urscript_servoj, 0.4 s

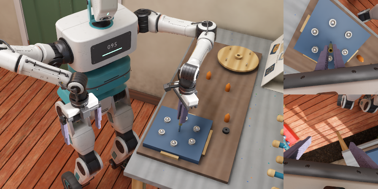R joints -22 128 28 125 120 -72 47, 349 -280 181, 0 0 -100, 0 100 0, 128. L joints 97 30 -93 92 -83 90 -44, 483 124 126, -1 -1 -100, -96 27 1, 15. Torso joints 362. Base. Camera 1240 -734 1312, -56 47 -68, 61 79 4
servoj([-0.3840, 2.2373, 0.4969, 2.1857, 2.1000, -1.2493, 0.8199]) # right
rq_move(0) # right
servoj([1.6976, 0.5312, -1.6238, 1.6066, -1.4486, 1.5737, -0.7714]) # left
rq_move(225) # left
set_torso([0.362])
set_base([0.000, 0.000, 0.0000])

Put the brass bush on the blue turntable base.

servoj([-0.3862, 2.2393, 0.4983, 2.1832, 2.1013, -1.2492, 0.8189]) # right
servoj([1.6928, 0.5311, -1.6277, 1.6155, -1.4613, 1.5671, -0.7860]) # left
rq_move(239) # left
set_base([0.000, 0.000, -0.0002])
